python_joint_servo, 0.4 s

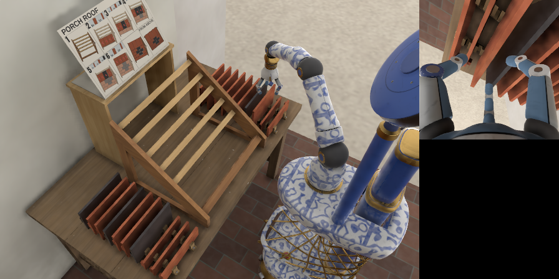R joints 39 46 0 71 0 63 -39, 505 -360 881, 0 0 -100, 100 -1 0, 75, tips 0 -51 147, 37 21 147, -37 21 147. Torso joints 481. Base. Camera -1 963 2173, 35 -53 -78, -84 -54 -1
arm.servo_j([0.675, 0.808, -0.005, 1.238, 0.000, 1.097, -0.672])
arm.gripper.move(0.075)
arm.move_thumb(0.000, -0.051, 0.147)
arm.move_index(0.037, 0.021, 0.147)
arm.move_middle(-0.037, 0.021, 0.147)
torso.move(0.481)
base.move(0.000, 0.000, 0.000)

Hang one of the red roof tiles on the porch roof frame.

arm.gripper.move(0.048)
arm.move_thumb(0.000, -0.033, 0.146)
arm.move_index(0.026, 0.015, 0.146)
arm.move_middle(-0.026, 0.015, 0.146)
